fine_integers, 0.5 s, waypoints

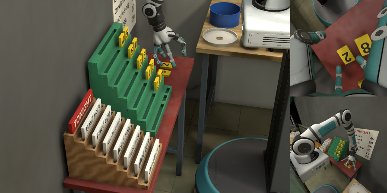R 450 -135 57, -37 3 -93, 92 -8 -37, 101, tips 0 -59 146, 113 -37 129, 34 48 147, -34 48 147, -113 -37 129. Base. Camera 287 1773 1191, 12 -81 -58, -99 -14 -1
45002,-13498,5740,-20954,-19167,3771,10149,0,-5885,14639,11324,-3678,12880,3431,4772,14673,-3418,4761,14654,-11276,-3672,12891,0,0,0

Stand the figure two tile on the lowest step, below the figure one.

45466,-13449,4487,-20956,-19169,3765,8686,0,-5008,14640,11353,-3641,12840,2921,4059,14673,-2910,4048,14655,-11342,-3692,12894,3,-7,0
